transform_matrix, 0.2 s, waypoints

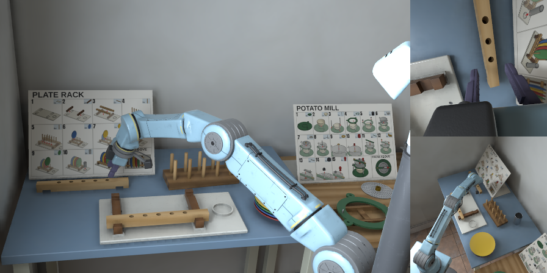R 821 -1 924, 39 15 -91, 74 -64 21, 43. Camera -153 886 1638, 52 -75 -40, -80 -59 6
matrix: 0.546 0.741 0.390 0.821 0.757 -0.636 0.149 -0.001 0.358 0.214 -0.909 0.924; gripper: 0.043

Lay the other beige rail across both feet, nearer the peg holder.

matrix: 0.546 0.739 0.395 0.822 0.756 -0.638 0.149 -0.001 0.362 0.217 -0.906 0.918
